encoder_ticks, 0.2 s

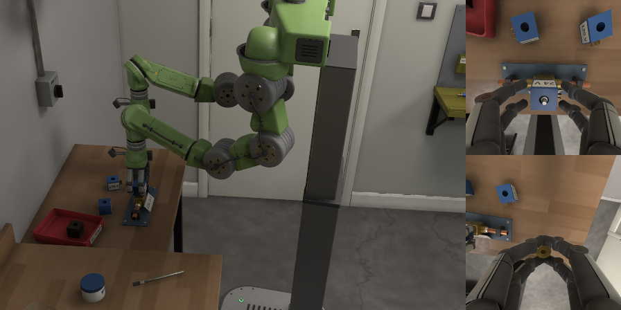R joints -12 -3 71 41 126 141 -152, 534 -105 154, 0 0 -100, 34 -94 0, 0, tips 18 -4 145, 18 4 145, -18 6 147, -18 -5 147. L joints -14 -16 61 62 128 137 -119, 473 103 86, 0 0 -100, 15 -99 0, 53, tips 18 35 146, 18 -34 146, -18 -34 146, -18 35 146. Torso joints 801. Base. Camera -89 1535 1164, 15 -83 -53, -98 -20 4
1917,2013,2859,2516,3478,3648,313,0,18,-4,145,18,4,145,-18,6,147,-18,-5,147,1893,1869,2745,2749,3508,3603,689,53,18,35,146,18,-34,146,-18,-34,146,-18,35,146,801,0,0,2048

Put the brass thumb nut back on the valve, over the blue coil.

1917,2013,2859,2516,3478,3648,313,0,19,0,143,18,-3,142,-18,-4,142,-18,6,142,1893,1869,2745,2749,3508,3604,689,56,18,37,146,18,-36,147,-18,-36,146,-18,37,146,801,0,0,2048
